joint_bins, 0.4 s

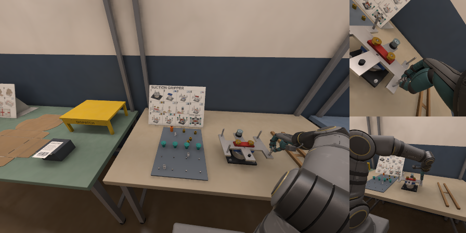R joints 19 9 -30 95 43 56 -67, 439 -258 131, 7 0 -100, 100 3 7, 4, tips 14 29 104, 19 48 106, 6 43 105. Torso joints 400. Base. Camera 27 168 562, 82 9 -57, 11 -99 0

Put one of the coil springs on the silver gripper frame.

128 128 129 134 131 123 123 0 127 128 128 128 128 128 128 129 128 128 128 128 128
